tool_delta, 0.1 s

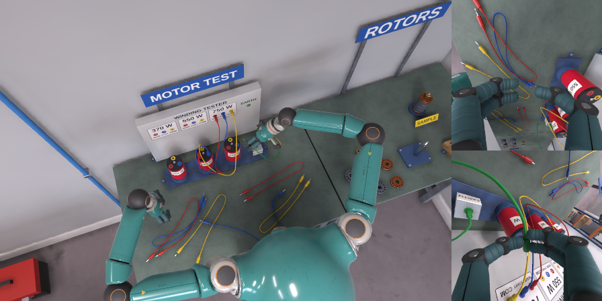R 24 1348 659, -62 77 -11, -49 -50 -72, 4, tips 0 -12 130, 12 8 130, -12 10 131. L -311 1354 396, 15 98 15, -31 -10 94, 22, tips 0 20 129, 12 -19 130, -12 -19 130. Base. Camera 1548, -5 90 43, 100 5 0

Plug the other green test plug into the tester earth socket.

R471481465492491532496t500516489i500488493m500485491 L500500500500500500501t500501500i500500500m500500500
